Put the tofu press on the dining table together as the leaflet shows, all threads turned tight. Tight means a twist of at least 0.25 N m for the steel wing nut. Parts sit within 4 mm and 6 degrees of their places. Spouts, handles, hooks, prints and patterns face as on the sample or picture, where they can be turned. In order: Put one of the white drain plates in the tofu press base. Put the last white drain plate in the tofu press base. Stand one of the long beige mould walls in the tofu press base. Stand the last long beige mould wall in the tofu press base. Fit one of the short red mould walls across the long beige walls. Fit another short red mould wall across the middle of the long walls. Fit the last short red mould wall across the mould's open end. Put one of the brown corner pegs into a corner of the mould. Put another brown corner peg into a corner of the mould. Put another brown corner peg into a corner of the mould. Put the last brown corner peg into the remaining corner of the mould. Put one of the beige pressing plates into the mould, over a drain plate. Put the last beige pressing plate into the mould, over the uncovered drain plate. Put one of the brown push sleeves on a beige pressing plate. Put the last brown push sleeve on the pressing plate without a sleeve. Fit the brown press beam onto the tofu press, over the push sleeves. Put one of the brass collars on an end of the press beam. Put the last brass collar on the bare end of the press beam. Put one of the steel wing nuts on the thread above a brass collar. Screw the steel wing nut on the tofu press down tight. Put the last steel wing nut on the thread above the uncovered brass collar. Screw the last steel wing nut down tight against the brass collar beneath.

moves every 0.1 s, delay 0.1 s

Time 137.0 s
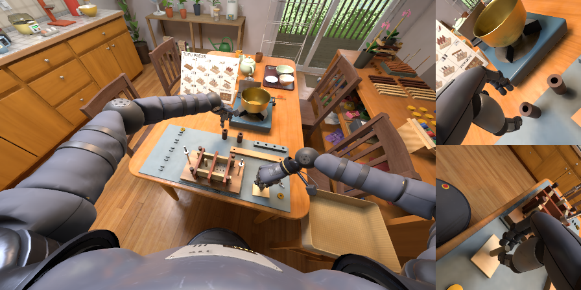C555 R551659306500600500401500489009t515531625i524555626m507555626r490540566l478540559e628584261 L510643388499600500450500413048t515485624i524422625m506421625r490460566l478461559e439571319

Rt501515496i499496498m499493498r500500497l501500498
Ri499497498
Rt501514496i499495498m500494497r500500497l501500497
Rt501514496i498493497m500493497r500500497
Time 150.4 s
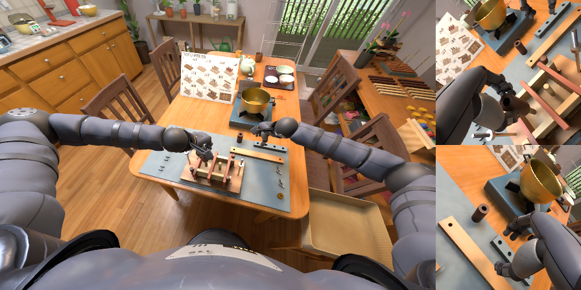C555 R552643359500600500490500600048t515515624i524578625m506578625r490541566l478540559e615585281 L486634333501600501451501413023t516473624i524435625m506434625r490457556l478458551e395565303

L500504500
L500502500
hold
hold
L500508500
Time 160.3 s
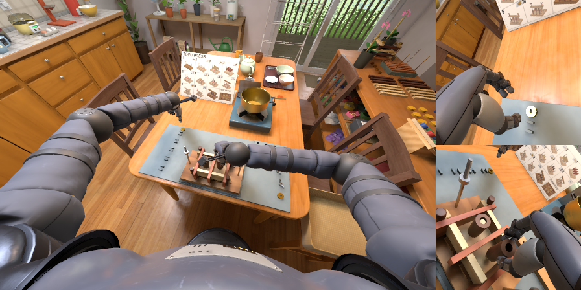C555 R503643329498600499473500596024t515525624i524564625m506564625r490542556l478541551e592595294 L444649404500600500535500406038t515479624i523427625m506427625r490460566l478461559e417574313

R500516499
R500510500
R500505500
Rt502512497m499496499
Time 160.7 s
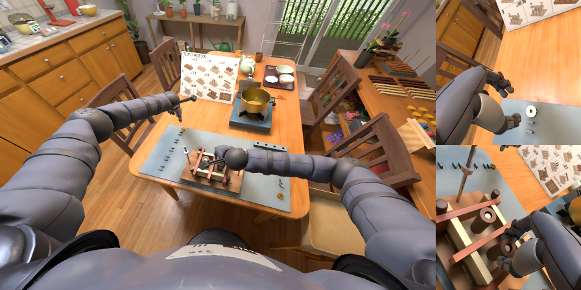C555 R503649329498600499473500596024t515525624i524564625m506564625r490542556l478541551e591598292 L444649404500600500535500406038t515479624i523427625m506427625r490460566l478461559e417574313

hold
hold
R500500500t501506499i499497499m500498499
R500499500t499500500i500499500m501500500
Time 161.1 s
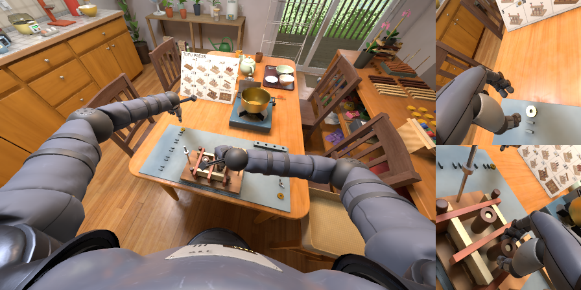C555 R503649329498600499473500596024t515525624i524564625m506564625r490542556l478541551e591598292 L444649404500600500535500406038t515479624i523427625m506427625r490460566l478461559e417574313

Rt500498500i500501500m501502500
R500498500t500497500i500503500m500503500
R500497500t500497500i500504500m500504500
R500494500t500493500i500510500m500509500r500499502l500499501e501494503
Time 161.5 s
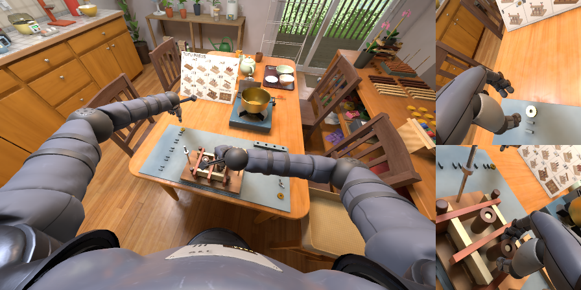C555 R503648329498600499473500596029t515522624i524566626m506567625r490542556l478541551e591598292 L444649404500600500535500406038t515479624i523427625m506427625r490460566l478461559e417574313

R500487500t500489500i500514500m500514500r500497503l501497503
R501481501t500492500r500498506l501498505
R504481508500502500500r500499504
R508484517500504500500r500500503
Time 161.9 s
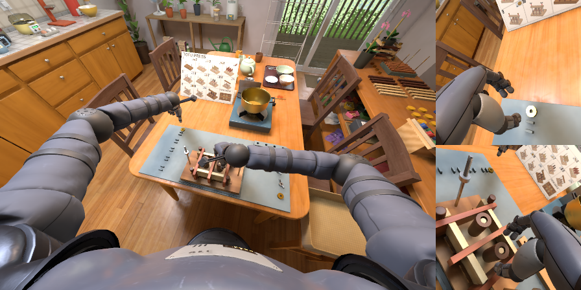C555 R503643329498600499473500596052t515513624i524580626m506580625r490540560l479539555e592595293 L444650404500600500535500406038t515479624i523427625m506427625r490460566l478461559e417574313

R515491529500507500500r500500502l500501503
R523496538500510500500r500500502e505490503
R530501539500512499500r500500502l500500502
R535504537500513499500r500500502l500500501
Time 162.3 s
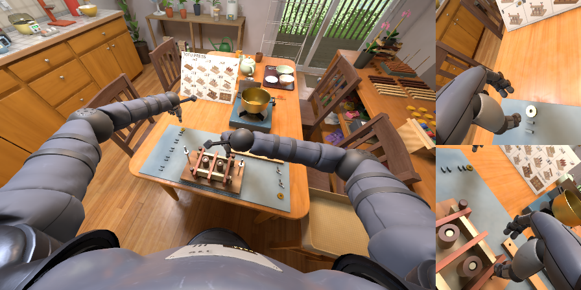C555 R511639343498600500485500599054t515512624i524581626m506581625r490540563l478540558e594591295 L444650404500600500535500406038t515479624i523427625m506427625r490460566l478461559e417574313

R540508530500514500500r500500502l500500501
R544511523501514500500l500500501
R547514515501513499500r500500501e518499488
R547517509500512499500e520499486
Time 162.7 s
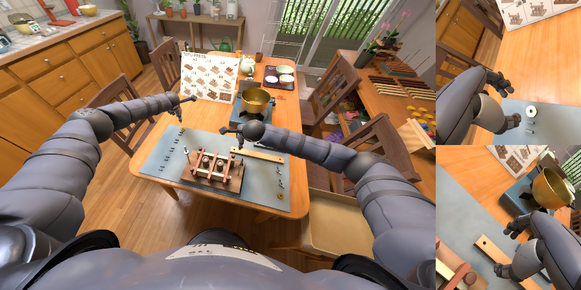C555 R529643355499600500506500600054t515512624i524581626m506581625r490540565l478540559e599591292 L444650404500600500535500406038t515479624i523427625m506427625r490460566l478461559e417574313

R545523502500511499500e519503483
R541529498500510499500e516507482
R533533496500507499500e511509484
R523536495500505500500e505511487
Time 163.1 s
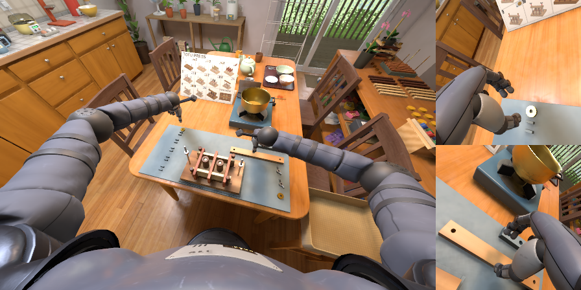C555 R548654356500600500522500598054t515512624i524581626m506581625r490540566l478540559e607592285 L444650404500600500535500406038t515479624i523427625m506427625r490460566l478461559e417574313

R513532497
R504524499
R500512500
R500504499
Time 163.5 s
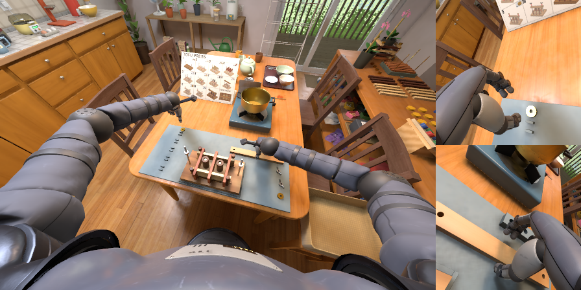C555 R553667355500600499525501597054t515512624i524581626m506581625r490540566l478540559e608596281 L444650404500600500535500406038t515479624i523427625m506427625r490460566l478461559e417574313

hold
R500499500
hold
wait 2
R499499501
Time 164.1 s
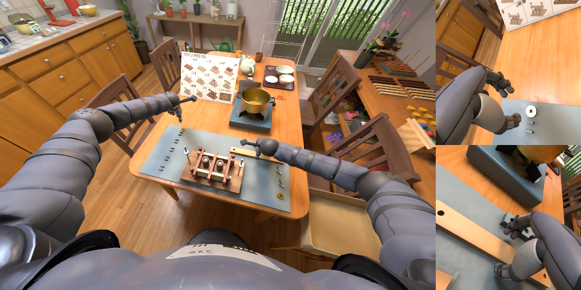C555 R553667355500600500525500597054t515512624i524581626m506581625r490540566l478540559e607597281 L444650404500600500535500406038t515479624i523427625m506427625r490460566l478461559e417574313

hold
hold
hold
R501505499t500505500i499495500m500495500
R501510499
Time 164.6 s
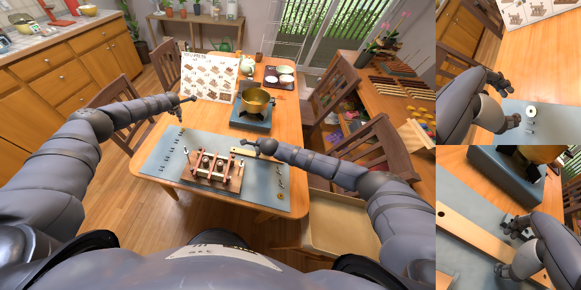C555 R553667356500600500525500597054t515512624i524581626m506581625r490540566l478540559e607597281 L444650404500600500535500406038t515479624i523427625m506427625r490460566l478461559e417574313

R500513499500501499500t500505500i500495500m500495500
R500512499t500504500i500495500m500495500
R500507499t500504500i500494500m500495500
R500502500t500504500i500494500m500495500
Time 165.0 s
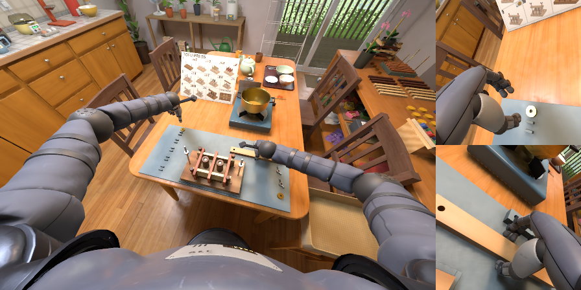C555 R553672355500600500526500597043t515518624i524575626m506575625r490540566l478540559e606599280 L444650404500600500535500406038t515479624i523427625m506427625r490460566l478461559e417574313

Rt500504500i500494500m500495500
Rt500504500i500497500m500495500
Rt500501500i500500499m500495500
Rt500505499i500496499m500499499
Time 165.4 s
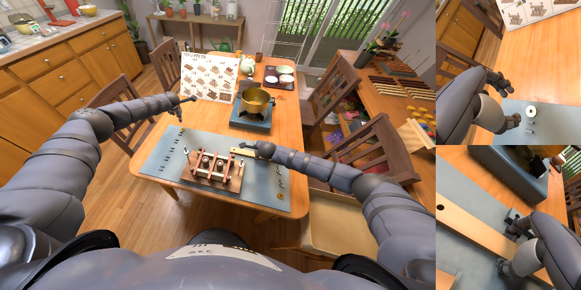C555 R553672355501600500526500597033t515521624i524569626m506570625r490540566l478540559e605599280 L444650404500600500535500406038t515479624i523427625m506427625r490460566l478461559e417574313

Rt501514497i499492498m500495498r500501498l501500498
Rt502524494i499488497m500491496r500500497
Rt502525493i498488497m500490496l501500497
Ri498487497m500489496r500500497
Rr500500497l500500498
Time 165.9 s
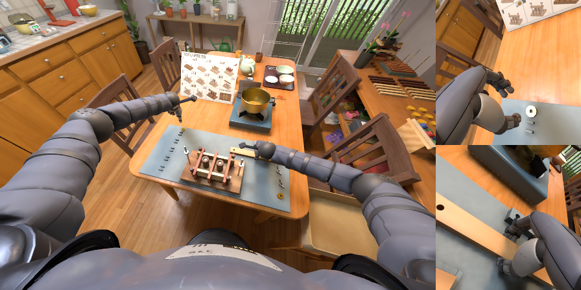C555 R553672355501600500526500597030t515523624i524568625m506569625r490540563l479540557e605599280 L444650404500600500535500406038t515479624i523427625m506427625r490460566l478461559e417574313

Rl500500498
R500497500r500500497l500501498
R498486499
R494472498i499486496r500501497l500501498
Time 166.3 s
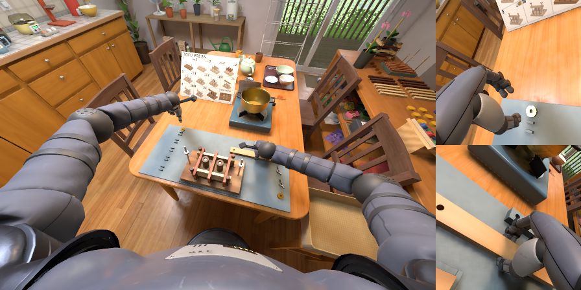C555 R553672355501600500526500597030t515523624i523568625m507569625r491540560l479540555e605599280 L444650404500600500535500406038t515479624i523427625m506427625r490460566l478461559e417574313

R484460494e504487507
R474456489e500487511
R468457486500500500500r499501499l500501498e493491513
R464460485e487495515
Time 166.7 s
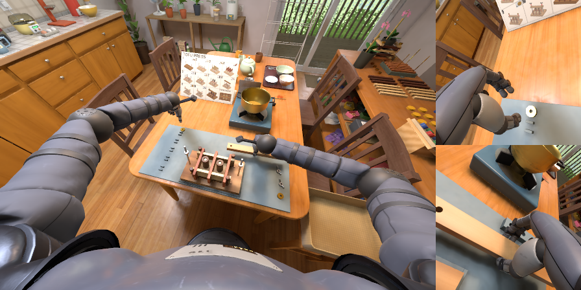C555 R547657353500600500526500597030t515523624i524568625m507569625r491541557l479541553e607594283 L444650404500600500535500406038t515479624i523427625m506427625r490460566l478461559e417574313

R461462485e482495518
R460463484t503524493r500501499e478495520
R460464484e474496521
R459466483e470496521
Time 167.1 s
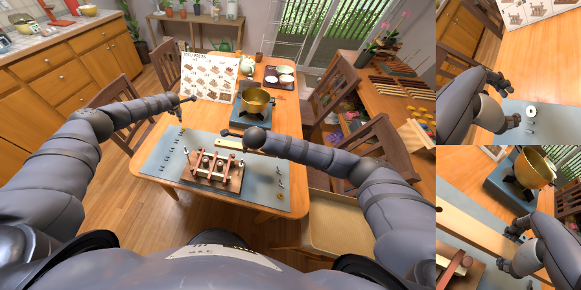C555 R530640346500600500526499597030t515523624i524568625m507569625r490542557l478542551e599592290 L444650404500600500535500406038t515479624i523427625m506427625r490460566l478461559e417574313

R458468483e465495521
R457469483500501500500e462495520
R457473482e459493519
R458477483e462483520
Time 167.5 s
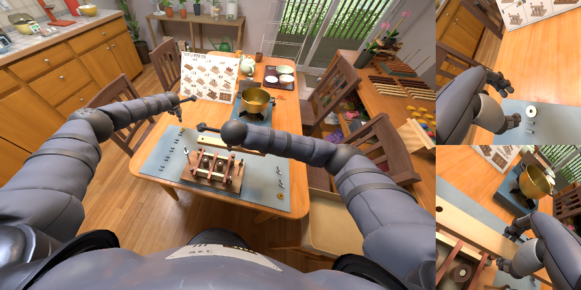C555 R512625338500600500526500597030t515523624i524568625m507569625r490542556l478542551e584590299 L444650404500600500535500406038t515479624i523427625m506427625r490460566l478461559e417574313

R465488486e469480517
R475499490e478485511
R486510494e489490506
R494515497e497491504
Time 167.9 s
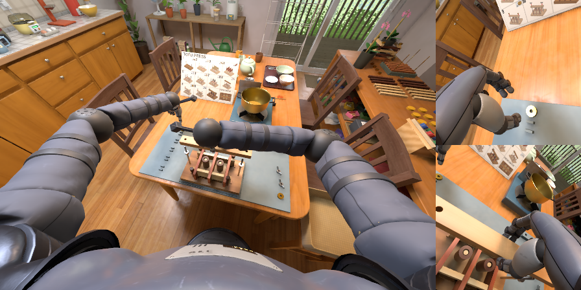C555 R497620332501600501526499596030t515523624i524568625m507569625r490542556l478542551e570583306 L444650404500600500535500406038t515479624i523427625m506427625r490460566l478461559e418574313

R498511499e500495502
hold
hold
hold
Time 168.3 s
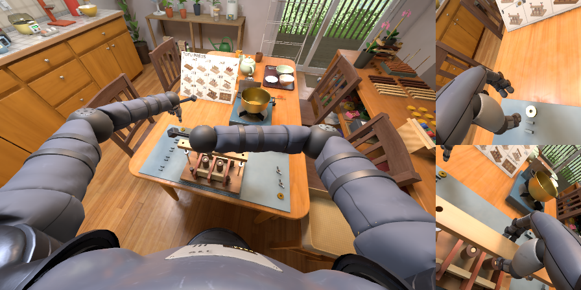C555 R495624331500600500526500596030t515523624i524568625m507569625r490542556l478542551e569581307 L444650404500600500535500406038t515479624i523427625m506427625r490460566l478461559e417574313

hold
hold
R501500499
Rt504524493m499489497r500501500
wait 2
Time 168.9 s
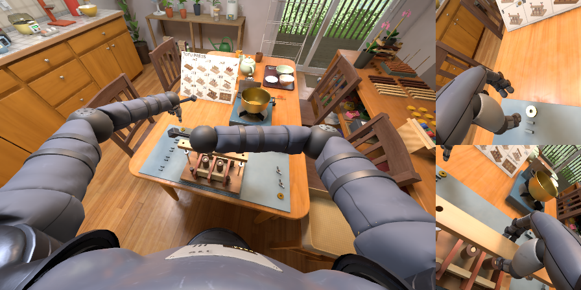C555 R495624331500600500526500596030t516523624i524568625m507568625r490543556l478542551e569581307 L444650404500600500535500406038t515479624i523427625m506427625r490460566l478461559e417574313

R500500499500500501500
R501502499
R501504499501501502500
R501505499
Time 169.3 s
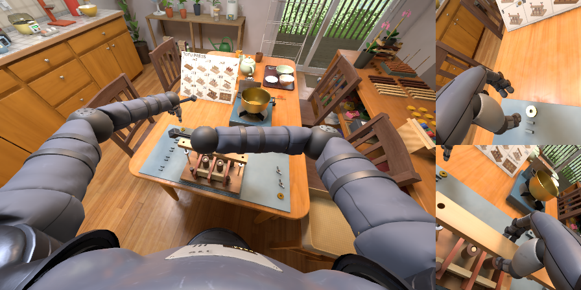C555 R495625331499600500527500596030t517523624i524568625m507568625r490543556l478542551e570582307 L444650404500600500535500406038t515479624i523427625m506427625r490460566l478461559e417574313

R501505500500500500500
R501506500
R501508500
R500500501500500500500
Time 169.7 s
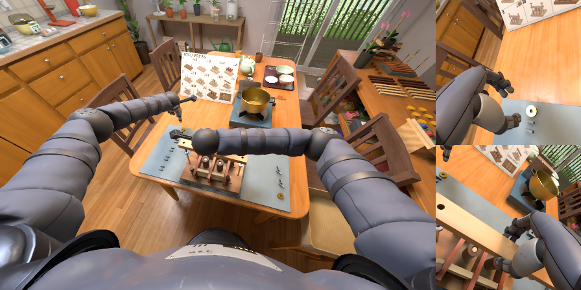C555 R495626331498600502527499596030t517523624i524568625m506568625r490543556l478542551e570583307 L444649404500600500535500406038t515479624i523427625m506427625r490460566l478461559e417574314

R500499500
hold
hold
hold
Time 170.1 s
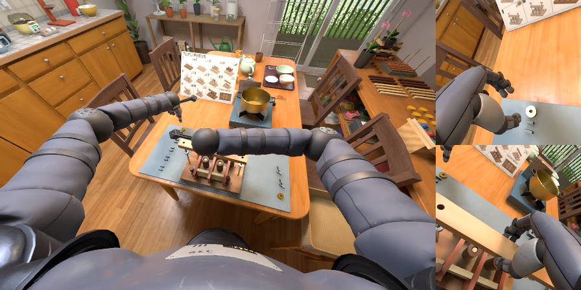C555 R495626331498600501527499596030t517523624i524568625m506568625r490543556l478542551e570583306 L444650404500600500535500406038t515479624i523427625m506427625r490460566l478461559e417574313

hold
Rt501524493m499490496
R501499500500498499500
R502498500500497499500
R502500500500498500500
